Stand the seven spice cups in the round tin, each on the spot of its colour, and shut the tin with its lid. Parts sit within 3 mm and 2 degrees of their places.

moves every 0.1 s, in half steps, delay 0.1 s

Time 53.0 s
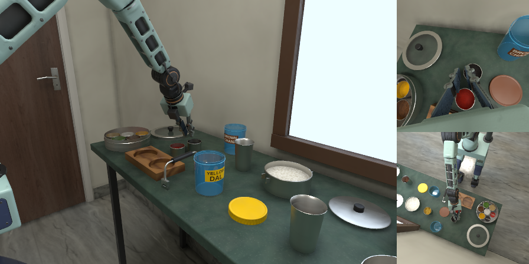C518 R488572482521582553593500464016e442455389

R499510498
R498522501
R498528501
R500526500
R499520498
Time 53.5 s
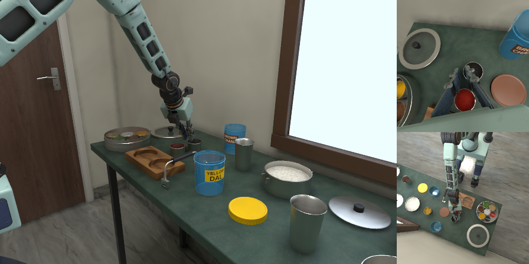C518 R488577482521582553593500464016e444458390

R500512500
hold
hold
R500500500500500500484
hold
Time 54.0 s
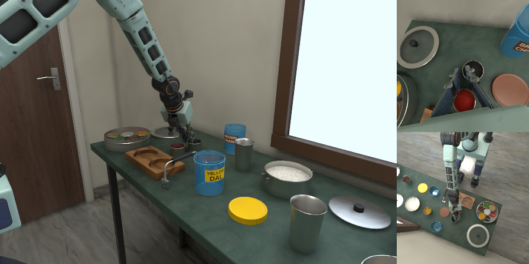C518 R488579482521582553593500463016e445459391

hold
hold
hold
hold
hold
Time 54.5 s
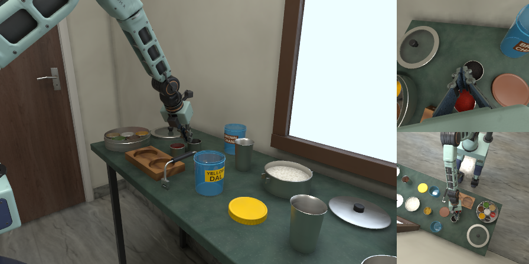C518 R488579482521582553593500464003e445459391

hold
R500478500500496500500
R496454502500494500500
R478436509500490500500
R456432520500484500500e468466485
R437440530500482500500
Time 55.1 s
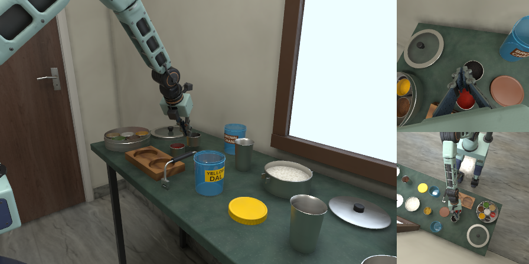C518 R485568483517582555595500469003e441452386

R421456539500482500500
R414468542500482500500
R411476542500482500500
R411482542500482500500
R411486542501482502500
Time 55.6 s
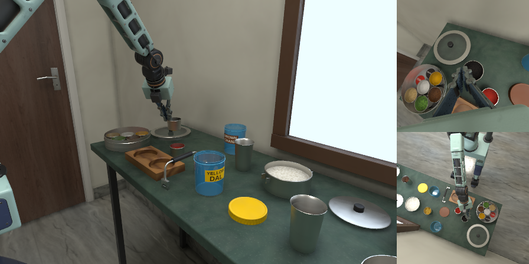C518 R462558494508582556599500486003e431448389

R408488543501482502500
R408492543502482499500
R408496543502482499500
R408500543500482500500
R415512540500482500500
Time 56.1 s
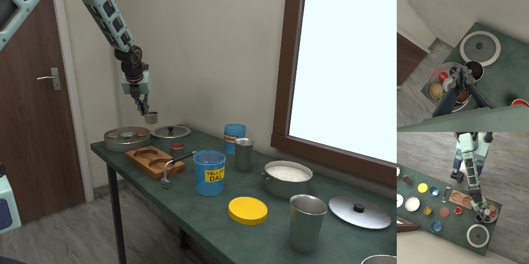C518 R437556505498582557600500503003e424448396

R422524536501484502500
R447532523501488502500
R472534512500492500500
R491524505
R496512502
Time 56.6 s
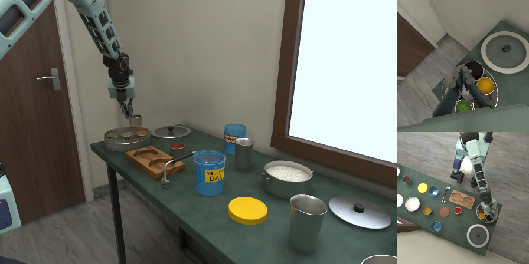C518 R422563512491582556599500515003e424453404

R499504498
hold
hold
hold
R501504502
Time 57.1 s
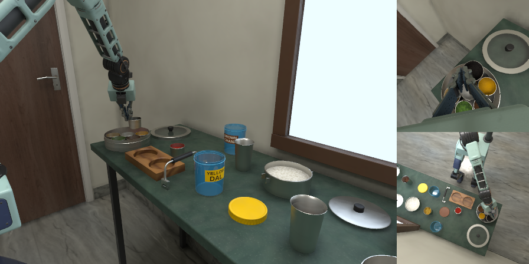C518 R422564512491582557599500515003e424453404

R501512502501500502500
R501528502
R502540499
R499546498
R499542498
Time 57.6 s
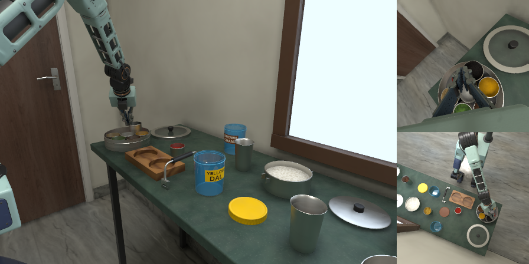C518 R422572512490582557599501515003e427457407

R500532500
R500520500
R500510500
R500504500500500500510
R500502500500500500507
